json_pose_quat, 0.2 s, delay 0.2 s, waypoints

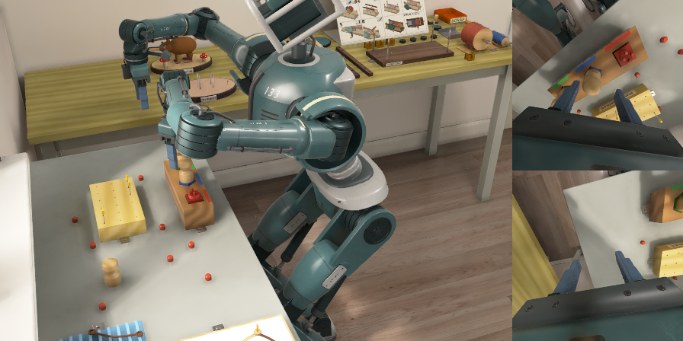R 375 -359 175, 0 1 -100, 0 100 1, 64. L 332 -47 142, 0 0 -100, 75 66 0, 64. Base. Camera 588 1346 970, -26 -81 -53, -95 33 -2
{"right": {"position": [0.375, -0.359, 0.175], "rotation": [0.002, 0.002, -1.000, -0.005], "gripper": 0.064}, "left": {"position": [0.332, -0.047, 0.142], "rotation": [0.001, 0.410, 0.912, -0.001], "gripper": 0.064}, "base": [0.000, 0.000, 0.000]}

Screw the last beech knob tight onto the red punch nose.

{"right": {"position": [0.374, -0.358, 0.175], "rotation": [0.000, 0.003, -1.000, 0.001]}, "left": {"position": [0.393, 0.019, 0.156], "rotation": [-0.001, 0.314, 0.949, 0.000]}}
